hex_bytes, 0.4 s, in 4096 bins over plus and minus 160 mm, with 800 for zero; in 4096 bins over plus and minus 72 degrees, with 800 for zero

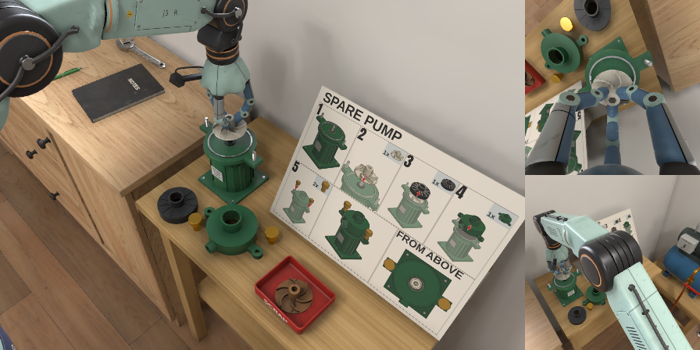R -80 654 728, 0 100 -1, 27 1 96, 13, tips 0 -14 146, 12 7 145, -13 8 145. Camera 1625, -1 75 66, 100 2 0

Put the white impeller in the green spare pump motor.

8077FA82A800800800FFF800800800800800800800800800
